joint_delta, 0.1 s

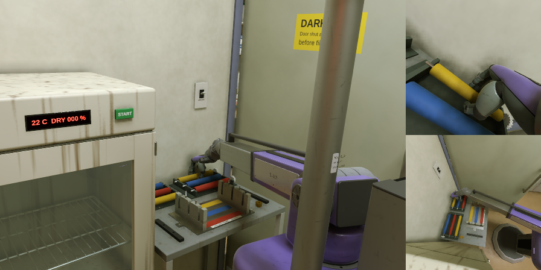R joints 13 80 314 28 -39 -40, 951 -140 22, 17 3 -98, 97 18 18, 36, tips 15 22 122, 23 73 123, 6 73 123, -9 31 78, -18 32 70. Torso joints 695. Base. Camera -418 602 652, 84 -47 -26, -48 -88 5

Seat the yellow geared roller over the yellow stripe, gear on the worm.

R500500500500500500501t500500500i500500500m500500500r500500500l501500500 B500500500
